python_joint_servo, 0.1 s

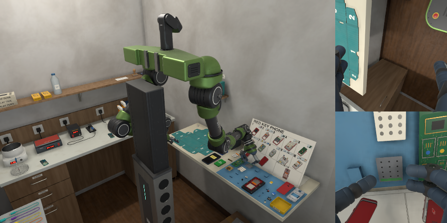R joints -17 18 66 -40 -97 -73, 546 -158 932, 0 -3 -100, 0 100 -3, 39, tips 0 -28 130, 12 28 131, -12 27 131. L joints 8 -56 137 0 -94 0, 160 232 1010, 45 6 -89, -88 -13 -45, 126, tips 0 75 145, 12 -74 147, -12 -74 147. Torso joints 831. Base. Camera -585 -946 1931, 49 77 -41, 83 -55 -6
right.servo_j([-0.292, 0.312, 1.150, -0.694, -1.685, -1.279])
right.gripper.move(0.039)
right.move_thumb(0.000, -0.028, 0.130)
right.move_index(0.012, 0.028, 0.131)
right.move_middle(-0.012, 0.027, 0.131)
left.servo_j([0.137, -0.978, 2.392, 0.001, -1.643, 0.005])
left.gripper.move(0.126)
left.move_thumb(0.000, 0.075, 0.145)
left.move_index(0.012, -0.074, 0.147)
left.move_middle(-0.012, -0.074, 0.147)
torso.move(0.831)
base.move(0.000, 0.000, 0.000)

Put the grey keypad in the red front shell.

right.servo_j([-0.292, 0.320, 1.110, -0.695, -1.659, -1.256])
right.move_middle(-0.012, 0.028, 0.131)
left.servo_j([0.132, -0.978, 2.392, 0.001, -1.643, 0.010])
